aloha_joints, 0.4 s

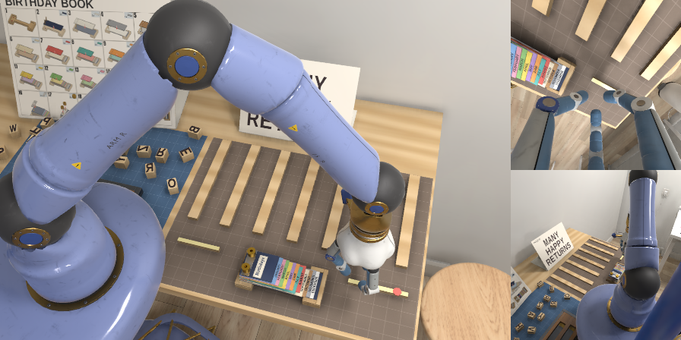R joints 40 44 -14 101 16 38 7, 358 -367 72, -1 1 -100, 34 -94 -1, 27, tips 0 -22 147, 18 11 146, -19 11 146. Torso joints 579. Base. Camera -47 -514 896, 46 42 -78, 60 -80 -7
[0.698, 0.761, -0.250, 1.762, 0.277, 0.666, 0.125, 0.19, 0.000, -0.022, 0.147, 0.018, 0.011, 0.146, -0.019, 0.011, 0.146, 0.579, 0.000, 0.000, 0.000]

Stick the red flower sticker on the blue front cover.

[0.765, 0.967, -0.247, 1.397, 0.278, 0.812, 0.126, 0.19, 0.000, -0.021, 0.146, 0.018, 0.010, 0.146, -0.019, 0.011, 0.146, 0.579, 0.000, 0.000, 0.000]
